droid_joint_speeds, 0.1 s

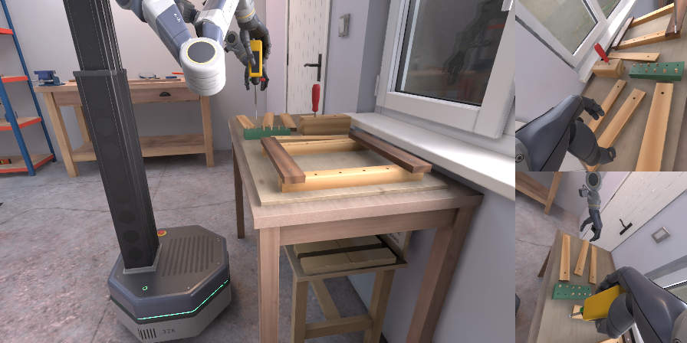R joints 47 54 -60 126 68 -92 -2, 379 -86 1054, 8 2 -100, 49 87 5, 36, tips 1 16 122, 22 64 125, 5 70 125, -12 72 122, -27 65 109. L joints 78 98 -117 107 100 -26 -15, 438 284 938, 0 0 -100, -82 57 0, 60, tips 15 -9 125, 23 -84 126, 6 -84 125, -10 -40 66, -22 -39 59. Torso joints 613. Base. Camera 252 -1034 1065, 13 91 -39, 99 -15 -2

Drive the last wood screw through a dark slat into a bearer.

[0.60, 0.04, 0.24, -0.39, 0.75, -0.19, -1.13, 0.79, 0.000, 0.000, 0.000, 0.000, 0.000, 0.000, 0.000, 0.000, 0.000, 0.000, 0.000, 0.000, 0.000, 0.000, 0.000, 0.00, 0.01, 0.01, 0.00, 0.00, 0.00, 0.01, 0.37, 0.000, 0.000, 0.000, 0.000, 0.000, 0.000, 0.000, 0.000, 0.000, 0.000, 0.000, 0.000, 0.000, 0.000, 0.000, -0.003, 0.000, 0.000, 0.00]
